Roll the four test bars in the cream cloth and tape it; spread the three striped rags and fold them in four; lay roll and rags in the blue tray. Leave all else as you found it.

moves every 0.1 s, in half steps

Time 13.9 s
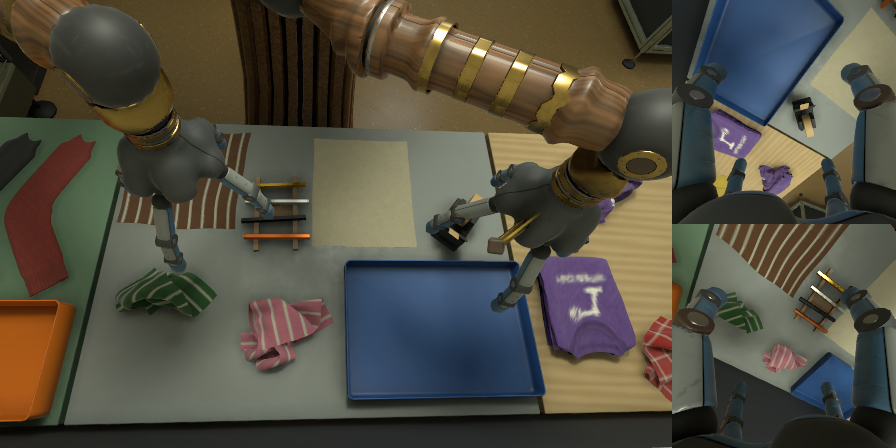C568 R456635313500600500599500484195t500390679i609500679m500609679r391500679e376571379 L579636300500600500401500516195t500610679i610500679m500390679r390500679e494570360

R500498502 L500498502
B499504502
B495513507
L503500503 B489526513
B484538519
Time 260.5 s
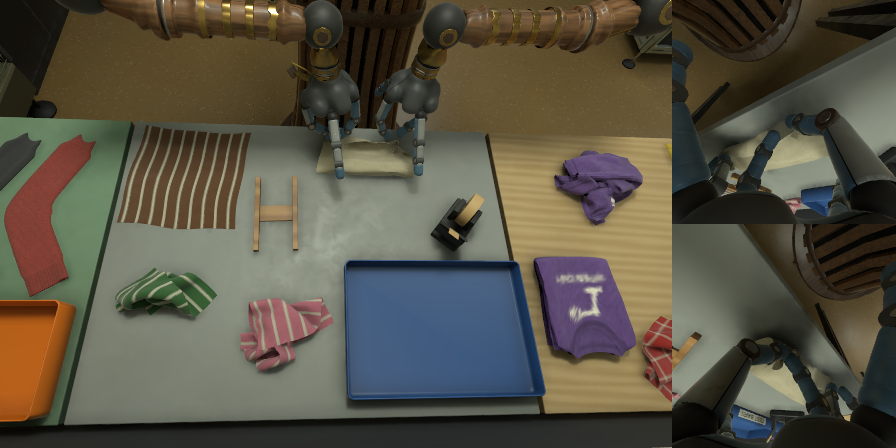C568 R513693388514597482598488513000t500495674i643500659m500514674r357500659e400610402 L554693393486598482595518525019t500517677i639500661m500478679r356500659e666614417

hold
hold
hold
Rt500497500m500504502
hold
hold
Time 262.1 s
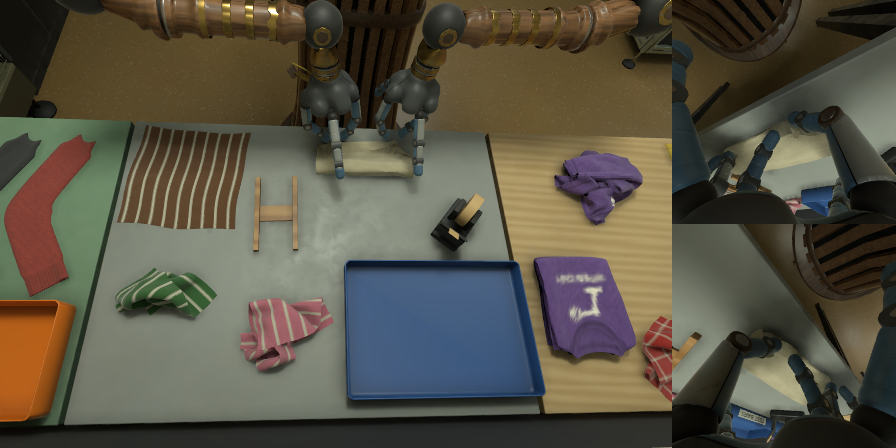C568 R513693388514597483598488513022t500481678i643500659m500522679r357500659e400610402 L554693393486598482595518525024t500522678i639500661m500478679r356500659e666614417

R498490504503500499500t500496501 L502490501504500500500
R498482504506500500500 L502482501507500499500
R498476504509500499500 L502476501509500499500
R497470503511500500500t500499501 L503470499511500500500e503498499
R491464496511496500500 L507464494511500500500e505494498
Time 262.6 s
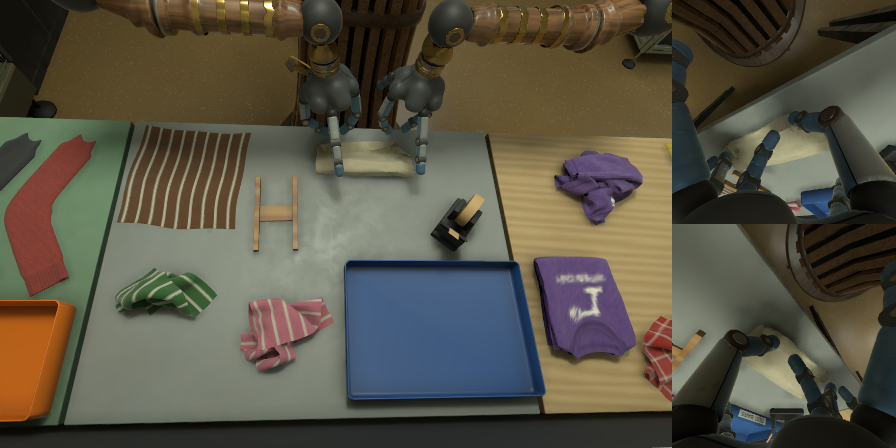C568 R513688389515598488598487512025t500478679i643500659m500523679r357500659e399607401 L554688393487599489595516526024t500522678i639500661m500478679r356500659e666613416

R487460490511492500500 L511460489511500500500
R481458483511492500500e484468482 L517458481511500500500
R477458477510494502500e482468486 L520456474511500500500
R477462477508494501500 L520462474509500499500
R484470482 L515470480
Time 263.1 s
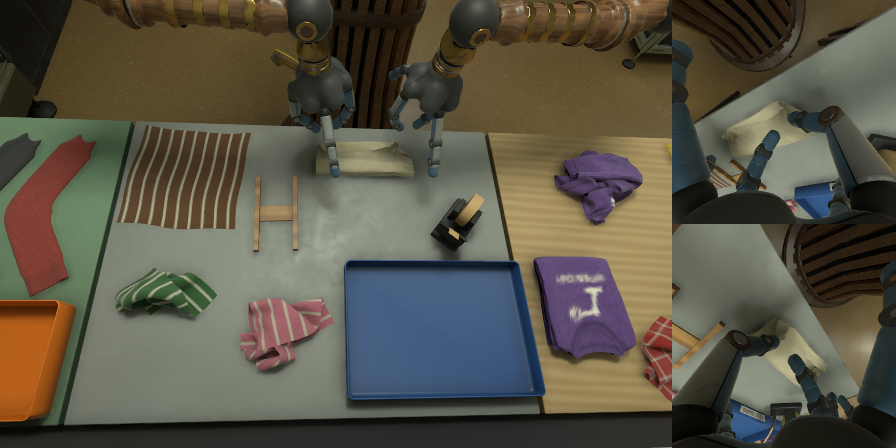C568 R507676383514599499597486518025t500477679i643500659m500522679r357500659e395599397 L559677387487599499595513528024t500522678i639500661m500478679r355500659e669608413

R490484492502498501500 L508484490502500501500
L503494499
hold
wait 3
R499498502 Lt500505500i494500504m500497500
Li493500505r505500504
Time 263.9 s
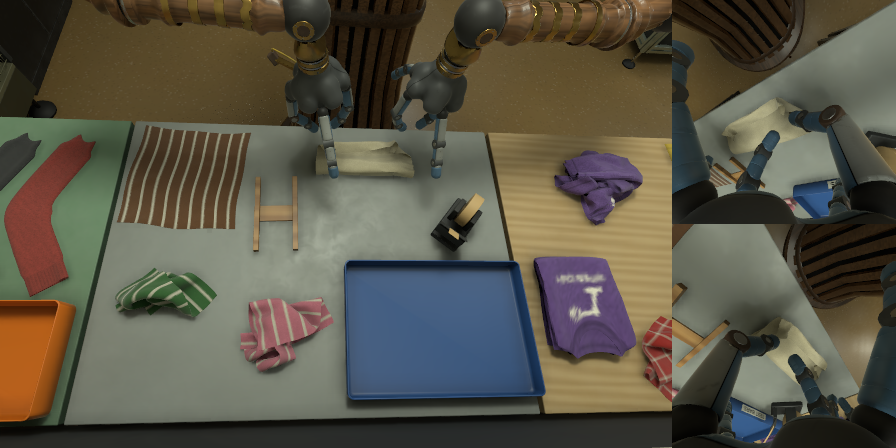C568 R506675383514599500597486518025t500477679i643500659m500522679r357500659e394597396 L560675386486599500595513528028t500524678i637500663m500477679r356500659e670607413

Lt500505500i493500505m500497500r507500506
Lt500505499i493500505m500497500r507500506
Lt500505499i493500504m500497500r507500505
Lt500505499i492500504m500497500r507500505
Lt500505499i492500504m500497500r507500505
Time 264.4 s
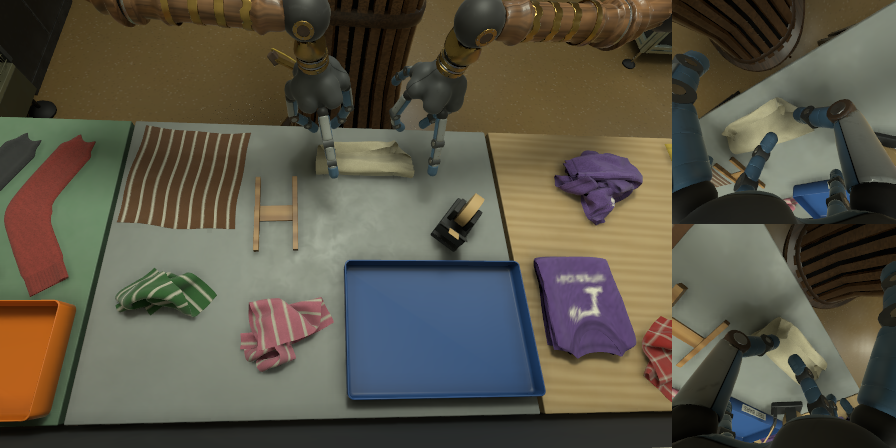C568 R506675383514599500597486518025t500477679i643500659m500522679r357500659e394597396 L560675386486599500595513528040t500532677i625500670m500472678r368500669e670607413

Lt500506500i492500504m500497500r507500505
Lt500507501i492500504m500497500r508500505
Lt500508501i492500504m500497499r508500505
Lt500508501i492500503m500497500r508500504
Lt500508501i492500503m500497500r508500504
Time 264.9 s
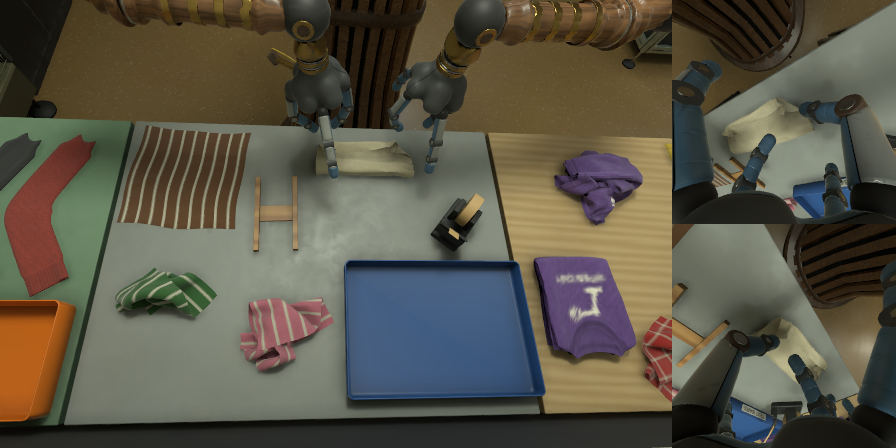C568 R506675383514599500597486518025t500477679i643500659m500522679r357500659e394597396 L560675386486599500595513528056t500544678i613500675m500468678r380500677e670607413

R497498501501500498500i499500500r501500500 L499498502501498498500t500509501i492500503m500497500r508500504
R482490492502504496500 L496498498502496496500t500509501i492500503m500497500r508500504
R464482483501506492500i499500501r501500501 L492500494500494496500t500507500i492500503m500497499r508500504
R445474475503508488500i498500501r502500501 L487500490499490493500i492500502m500497499r508500503
R433468472504512486500 L484498487500488489500i492500502m500496500r508500503
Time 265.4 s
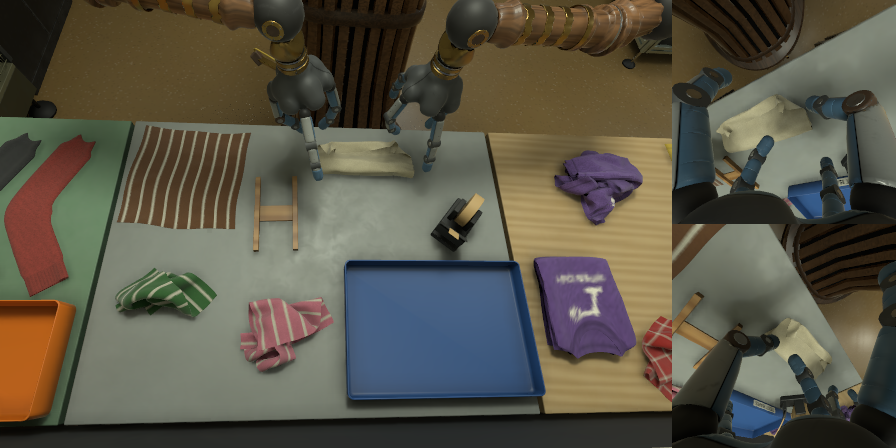C568 R500671379519598500597481514025t500477679i642500660m500522679r358500660e385591403 L558675384490599499594510533070t500554679i603500679m500465677r391500682e666610410

R429462468502514484500 L482498486500488489500i492500502m500495500r508500503
R429460466502514484500 L482500486500488489500i492500502m500495500r508500503
R437460469502512484500 L482500486500486489500i492500502m500495500
R443460474502510484500 L480500485502486490500i492500502m500494501
R451462477503506477500e466470577 L479500487500488494500i492500501m500494501
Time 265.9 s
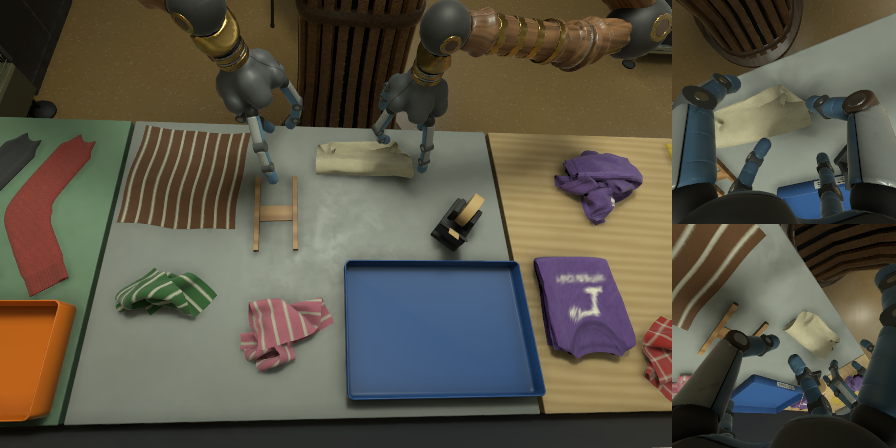C568 R481660370536593500593464502025t500477679i639500661m500522679r361500661e370577423 L553675379500600501589500545079t500555679i590500682m500456678r401500685e654617404

R456462480502502468500 L478500486499486497500i492500501m500494501e472506473
R458462482501500466500 L474502485498486499500i492500501m500494501e477492462
R458460482499500465500 L470504483500486500500i492500501m500494500e472498469
R462460482499500465500 L470504483499486502500i492500501m500494500
R465460485500500468500 L469506485499486502500i492500500m500495500
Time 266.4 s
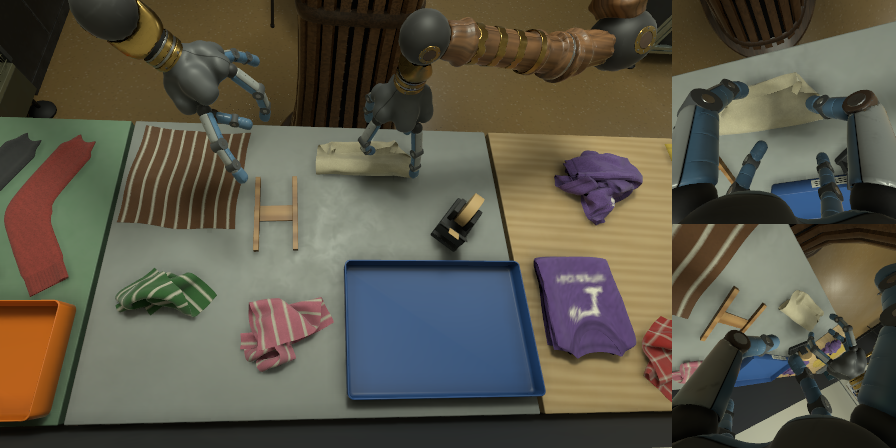C568 R470648364563578500578437501025t500477679i639500661m500522679r361500661e365573445 L545676375501600500582499557087t500555679i578500683m500448678r401500685e646618397

R473462487500500468500 L471506486497488501500i492500500e471502475
R477462488500500468500 L475506487498488499500i492500500e477488462
R485464489502500468500 L479506489500488500500i492500500e480494474
R490466492501500470500 L482506490499488502500i492500500e482504492
R498468495500498470500 L487506495499490502500
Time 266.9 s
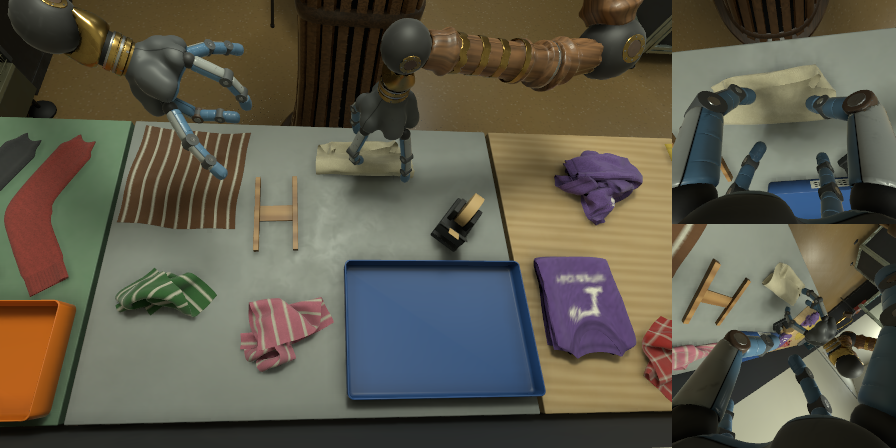C568 R465639361581559500559419500025t500477679i639500661m500522679r361500661e368582456 L538678371501600500576499565089t500555679i567500683m500446679r401500685e639619392

R502468496500498468500 L493508497i496500499
R504468495501500466500 L493512497499496502500
R505466493501500466500 L493512497i498500499
R502468494501500466500e527548503 L494512500498496499500i497500499
R504468495500500468500e527544498 L494512498498496499500
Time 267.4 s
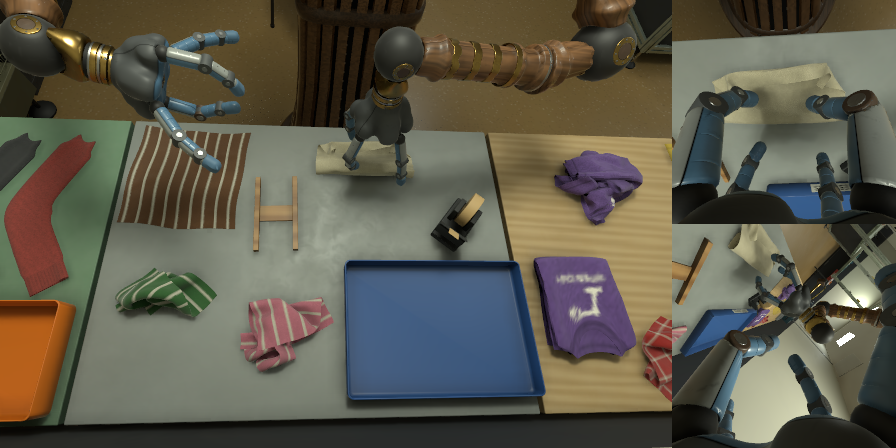C568 R465628359596529500529404500025t500477679i639500661m500522679r361500661e375595460 L536682370501600500573499569090t500555679i561500682m500446679r401500685e637621392

R504470495500500468500e528544496 L496512498500496500500i497500499
R505472498500498470500 L496512498
R504476500500498474500 L497512501499498502500i498500499
R504478500501500477500 L497510501499498502500i498500499
R504482500501500481500 L500508500500498500500i498500499
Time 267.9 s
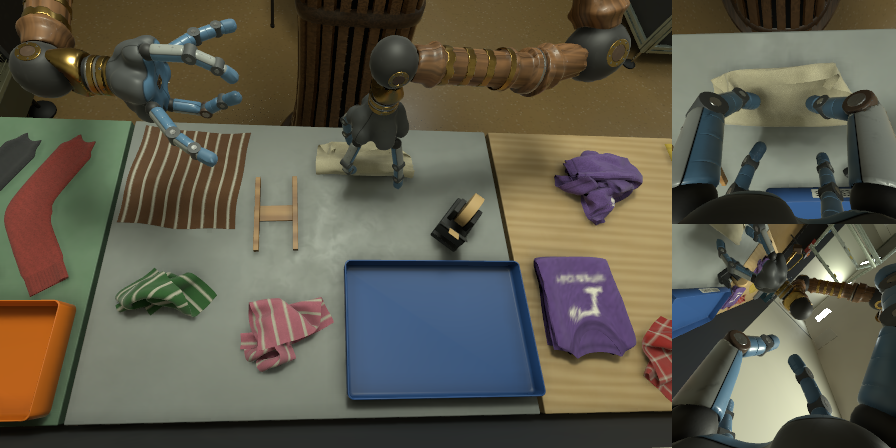C568 R465620358600504500504400500025t500477679i639500661m500522679r361500661e382606460 L534685369500600500571500571090t500555679i558500681m500446679r401500685e635622393

R504488500499500487500 L500506500500498500500i498500499
R504494502 Li498500499
Li498500499
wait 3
R504498502
R506498502 L504500502
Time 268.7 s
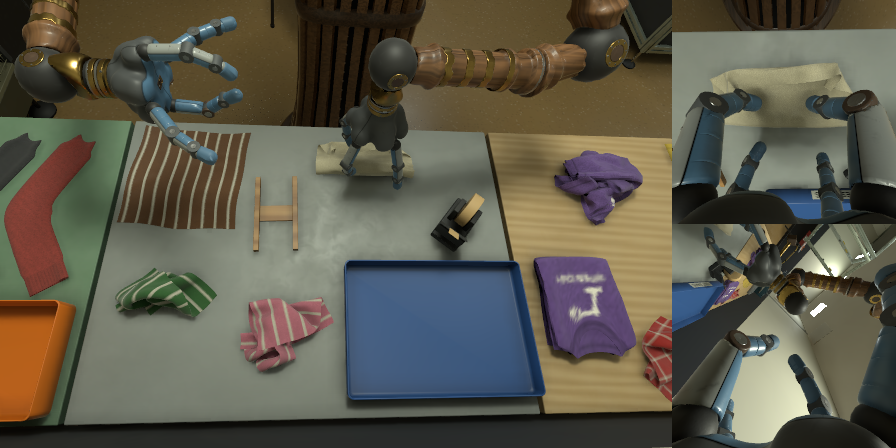C568 R466619357600500501500400501025t500477679i639500661m500522679r361500661e384608460 L534686369500600500570500571090t500555679i555500679m500446679r401500685e635622393

R506498502
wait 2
Lr497500499
Lr498500499
Lr501500500
hold
Lr504500501
hold
Lr503500501
Lr503500500
hold
Lr502500500
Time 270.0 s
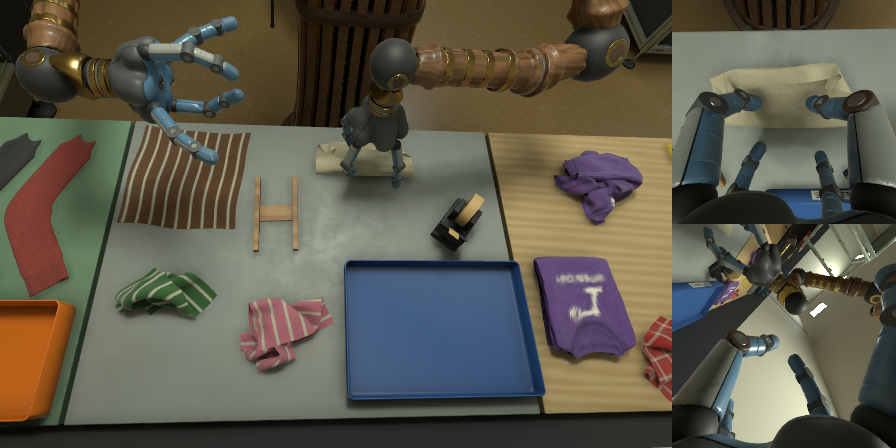C568 R466619357600500501500400501025t500477679i639500661m500522679r361500661e384609460 L534686369500600500570500571090t500555679i555500679m500446679r408500686e635622393

Lr504500501
Lr504500501
hold
Lt500508503i508500502m500492503r499500499
Lt500524505i525500504m500474505r491500497
Lt500541503i541500502m500457502r484500494
Lt500544497i540500498m500456497r483500493
Lt500527496i531500495m500470495r488500495
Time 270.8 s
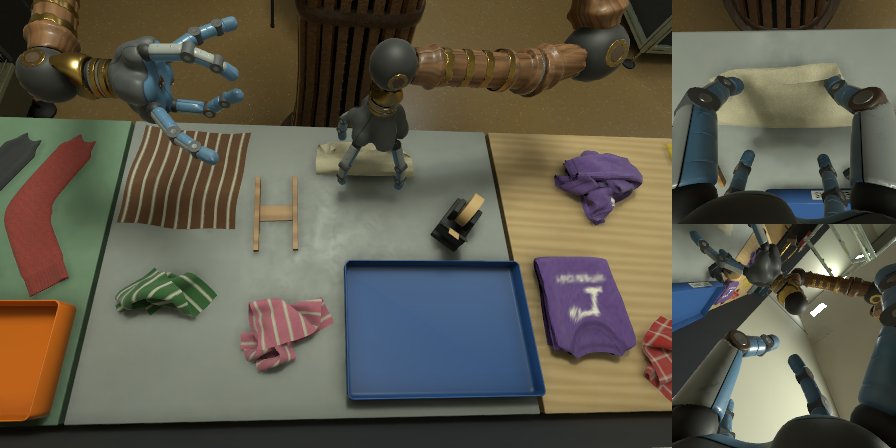C568 R466619357600500501500400501025t500477679i639500661m500522679r361500661e384609460 L534686369500600500570500571171t500596683i593500683m500405682r397500682e635622393

Lt500514496
Lt500507498
hold
Lt500496500i498500500m500502500r501500500
Lt500483500i492500500m500507500r507500500
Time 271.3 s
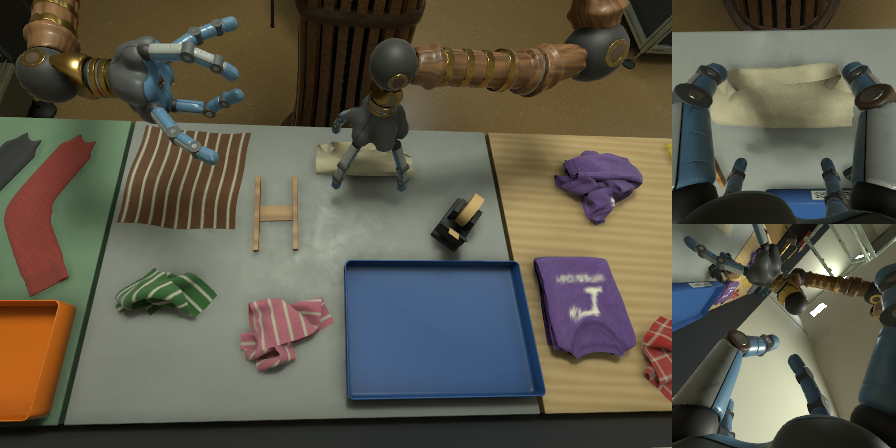C568 R466619357600500501500400501025t500477679i639500661m500522679r361500661e384609460 L534686369500600500570500571195t500610679i609500679m500392679r391500679e635622393

Lt500486500i487500500m500512500r511500500
Lt500491500i488500500m500511500r511500500
Lt500495500i488500500m500511500r510500499
Lt500496500i488500500m500511500r510500500
Lt500496500i488500500m500511500r511500500
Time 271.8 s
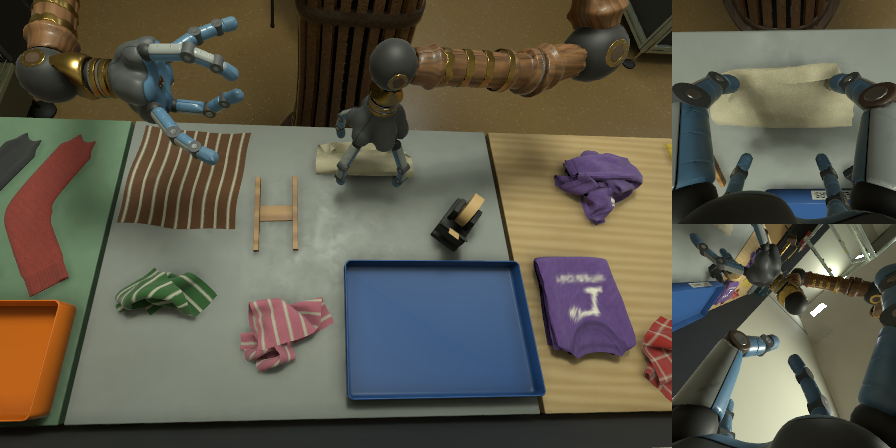C568 R466619357600500501500400501025t500477679i639500661m500522679r361500661e384609460 L534686369500600500570500571163t500592679i590500679m500409679r408500679e635622393

Lt500494500i488500500m500511500r511500500
Lt500493500i488500500m500511500r511500500
Lt500492500i488500500m500511500r511500500
Lt500492500i488500500m500512500r511500500
Lt500491500i488500500m500512500r511500500
